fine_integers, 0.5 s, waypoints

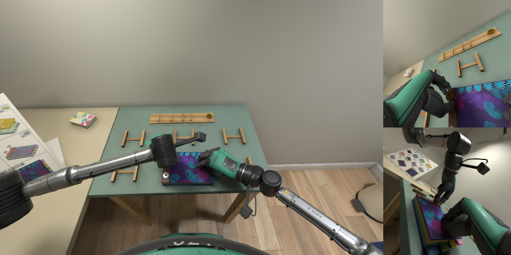R 361 -35 37, 35 55 -76, 39 65 65, 0, tips 14 49 122, 23 53 127, 4 51 126, -13 47 122, -27 49 109. L 396 90 49, 0 0 -100, -92 -40 0, 21, tips 15 -26 124, 24 -62 126, 6 -62 125, -10 -40 66, -21 -39 59. Base. Head 0 48. Camera 97 0 564, 64 0 -77, 0 -100 0
36062,-3451,3741,7442,26664,9829,0,1436,4858,12155,2264,5310,12652,351,5094,12594,-1266,4694,12160,-2738,4889,10932,39640,8992,4895,-26265,17174,22,2145,1494,-2586,12418,2391,-6228,12574,590,-6234,12519,-989,-4004,6615,-2116,-3880,5933,0,0,0,-16,8336

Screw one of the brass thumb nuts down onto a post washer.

36046,-3575,2854,7516,26808,9694,0,1586,4806,12236,2093,4420,12351,409,4627,12431,-1266,4687,12161,-2741,4882,10931,39893,8898,4658,-18094,25701,71,215,1590,-4056,12113,2289,-5403,12347,587,-5480,12271,-989,-4004,6316,-2116,-3880,5633,-9,11,4,-46,8327
